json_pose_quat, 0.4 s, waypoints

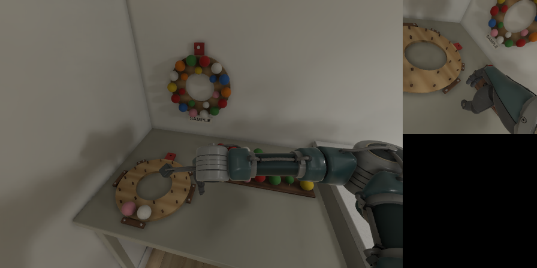R 503 -57 96, 0 0 -100, 100 0 0, 42, tips 15 18 125, 23 75 126, 7 75 126, -10 40 66, -21 39 59. Base. Head -7 36. Camera 141 -15 559, 81 -10 -58, -13 -99 0
{"arm": {"position": [0.503, -0.057, 0.096], "rotation": [0.002, 0.709, 0.706, 0.002], "gripper": 0.042, "thumb": [0.015, 0.018, 0.125], "index": [0.023, 0.075, 0.126], "middle": [0.007, 0.075, 0.126], "ring": [-0.010, 0.040, 0.066], "little": [-0.021, 0.039, 0.059]}, "base": [0.000, 0.000, 0.000], "head": [-0.130, 0.620]}

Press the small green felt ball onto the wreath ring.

{"arm": {"position": [0.516, -0.205, 0.096], "rotation": [0.001, 0.744, 0.668, 0.002], "ring": [-0.010, 0.040, 0.065], "little": [-0.021, 0.039, 0.060]}}
